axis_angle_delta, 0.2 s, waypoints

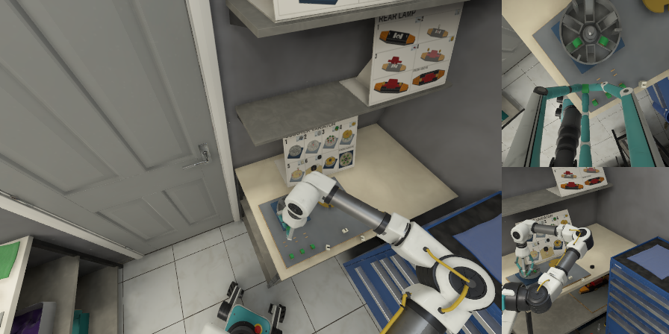R 476 -21 117, 4 -1 -100, -32 -95 0, 12, tips 0 -13 199, 11 7 200, -9 6 199. Base. Camera 185 22 918, 53 23 -82, 39 -92 0

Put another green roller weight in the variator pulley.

position: 3.7 1.5 0.0; rotation: 0.04 -0.09 -0.99 33.7; gripper: 0.0; thumb: 0.0 1.2 -0.4; index: -1.3 -1.2 -0.6; middle: 1.0 -0.6 -0.4
base: 0.0 0.0 0.0
